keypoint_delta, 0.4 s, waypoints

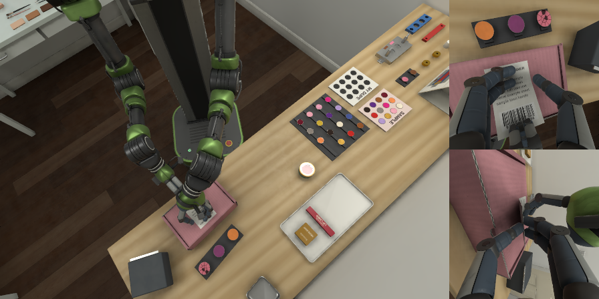R -212 832 172, 66 34 -67, 24 -94 -24, 0, tips 0 -8 145, 12 6 147, -12 5 147. L -174 842 101, 2 91 -41, -89 -17 -43, 27, tips 0 23 145, 12 -22 146, -12 -21 146. Base. Camera 941, -9 92 39, 100 10 0

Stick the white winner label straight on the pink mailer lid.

R500496500499504501501496499t500496500i500504500m500504500 L500508500496499498504501502t500500500i500500500m500497501 B500500500
